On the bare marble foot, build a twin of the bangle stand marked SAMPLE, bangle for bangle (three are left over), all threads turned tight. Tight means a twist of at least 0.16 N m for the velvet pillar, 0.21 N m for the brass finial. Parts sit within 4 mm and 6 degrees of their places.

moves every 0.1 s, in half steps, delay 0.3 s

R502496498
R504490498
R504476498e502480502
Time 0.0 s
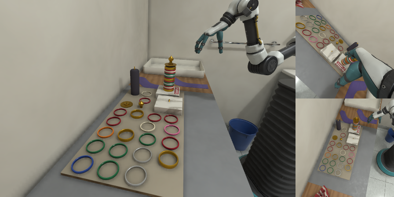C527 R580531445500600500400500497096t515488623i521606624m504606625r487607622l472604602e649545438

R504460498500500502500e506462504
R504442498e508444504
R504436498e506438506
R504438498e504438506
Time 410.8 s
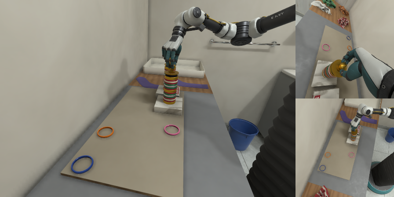C527 R533547432500600500437500422022t514529624i524565624m507566624r490541561l479540555e624510458

R500498498500500500500t506523492i499491498m499488496r500501498l500501498
Ri499490497r500501498
Rt506523492l500501499
Ri498490497r499501499l500501499
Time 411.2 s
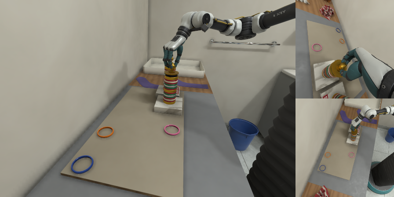C527 R533546432500600500417500445022t513529624i524565624m506567625r490541558l479540553e630504463

Rt504524492r499501499
Rt504525491
R502498498500510500500t505528489i498488496m500487495
R500498498500524500500
R500498498502536500500
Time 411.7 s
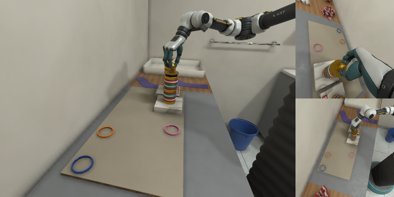C527 R533547432500600500419500441022t515529624i524565625m505566625r490542556l478542551e629505463

R500496498502540500500
R500496498500542502500
R500496498500542502500
R500496498500532502500
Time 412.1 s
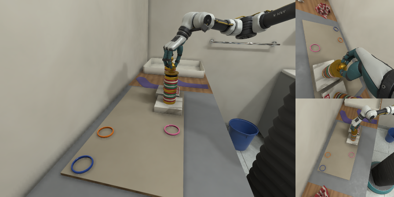C527 R533547432500600500413500451021t514529624i524564624m506566625r490543556l478542551e631504464

R500496498500518500500
Rt509528489m500486494
hold
hold
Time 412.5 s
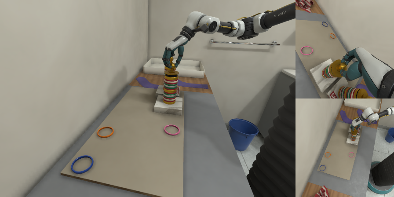C527 R533546431499600500403499476021t512529623i524564624m506566625r490543556l478542551e633505464

R500498498502512500500
R500498498502522500500
R500498498500530500500t510528489i497488496
R500496500500528498500
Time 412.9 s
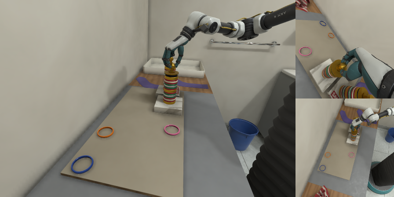C527 R533546432500600500403500477021t513529624i524564624m507566625r490543556l478542551e633505463

R500496500500520498500
hold
hold
Rt512528489m499485494
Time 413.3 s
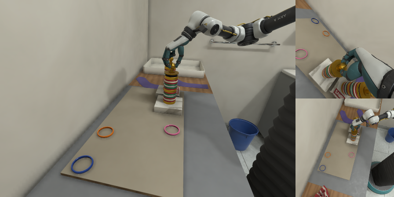C527 R533546431500600500400500493021t513529623i524564624m507567625r490543556l478542551e633512460

R500498500
hold
hold
Rt506515496i498494498m499492497
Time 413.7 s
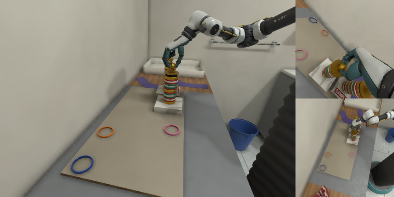C527 R533546431500600500400500495021t513529624i524564624m507566625r490543556l478542551e632514459

Rt499500500i500499500m500499500
Rt500498500i500502500m500502500
Rt500496500i500504500m500504500
Rt501494500i500507500m500506500r500499502l500499501
Rt501494500i499507500r501497503l501498505
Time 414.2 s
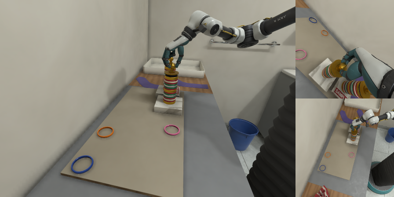C527 R533546431500600500400500495024t513527624i525565625m507567625r490543556l478542551e632514459

Rt501496500i499504500m500502500r500498506l500499503
Rt501499500r500499504l501498505
R499484488t501489501i500511501m499511500l500499504
R497464472t501488501r500500502
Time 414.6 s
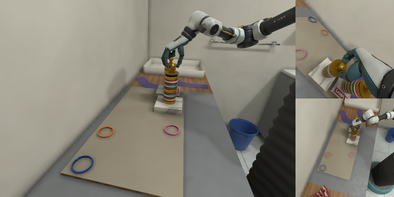C527 R533547432500600500400500496037t514521624i524573625m507573625r490540559l478540554e632514459

R499446448r500500502
R508442418r500500502l501500502
R526436409r500500502
R546422418r500500502
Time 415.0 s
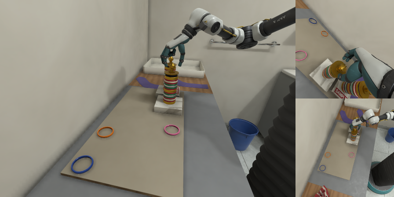C527 R533542428500600500400500496058t515510625i524583626m506583625r490540563l478539558e629518456

R559420441r500500502
R562436459
R549462474
R527482485
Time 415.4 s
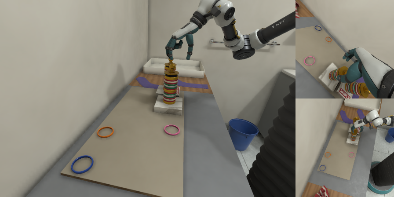C527 R538531414500600500400500496060t515509625i524584626m506584625r490540565l479539560e623526447

hold
hold
hold
hold
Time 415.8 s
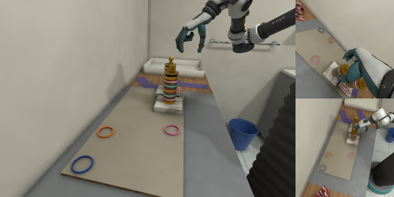C527 R546524411500600500400500496060t515509625i524584626m506584625r490540566l479539560e625519453

hold
hold
R496498492
R496498492
hold
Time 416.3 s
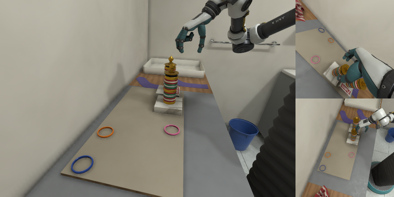C527 R546524410500600500400500496060t515509625i524584626m506584625r490540566l479539560e624519453

hold
hold
hold
hold
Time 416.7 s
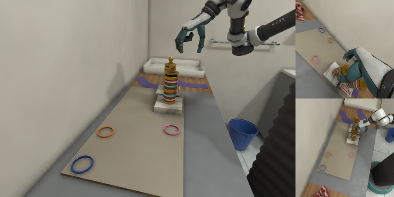C527 R545524410500600500400500496060t515509625i524584626m506584625r490540566l479539560e623522450

hold
hold
hold
hold
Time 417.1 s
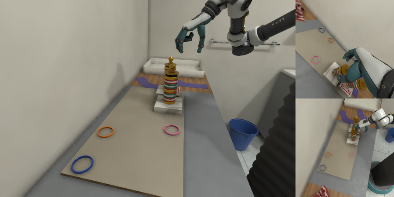C527 R546524410500600500400500496060t515509625i524584626m506584625r490540566l479539560e623522450

hold
hold
hold
hold
